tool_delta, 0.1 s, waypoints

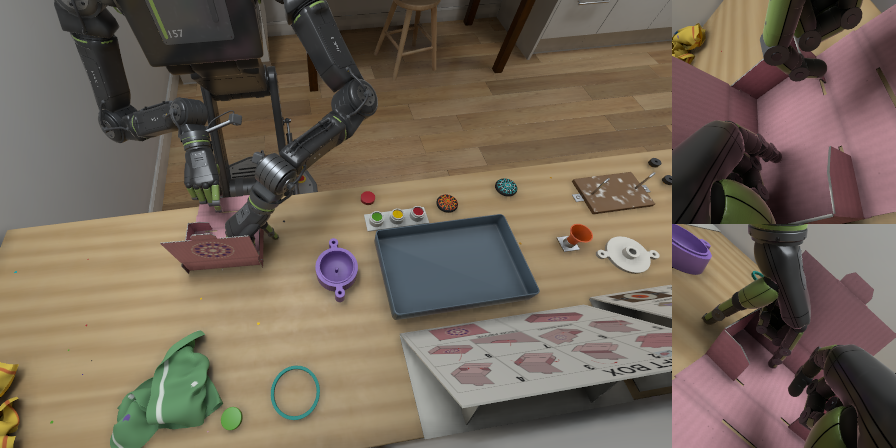R -288 707 480, 8 94 -32, 25 -33 -91, 36, tips 15 12 111, 15 82 113, 6 44 74, -10 40 66, -21 39 59. L -201 732 379, 10 99 -13, 92 -5 38, 65, tips 15 9 124, 15 -99 126, 6 -43 74, -10 -40 66, -22 -39 60. Base. Camera 749, 0 86 51, 100 0 0

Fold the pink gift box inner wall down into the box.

R514477487509500500499t500500500i500500500m500500501r500500500l500500500 L503505511495501501486t500499500i503511502m500500500r500500500l500500500 B500500500
